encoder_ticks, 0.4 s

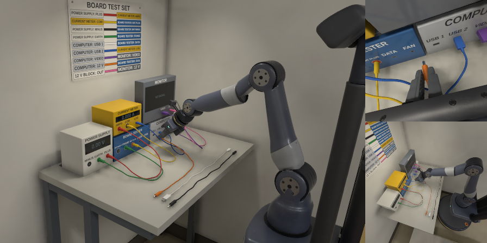R joints 6 29 86 10 22 -13, 652 -45 64, 68 0 -73, -1 -100 0, 9. Torso joints 275. Base. Camera -85 1008 569, 49 -81 -32, -85 -53 6
2114,2383,3032,2162,2293,1897,9,275,0,0,2048

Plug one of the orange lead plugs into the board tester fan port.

2083,2432,2984,2111,2287,1964,0,275,0,0,2048
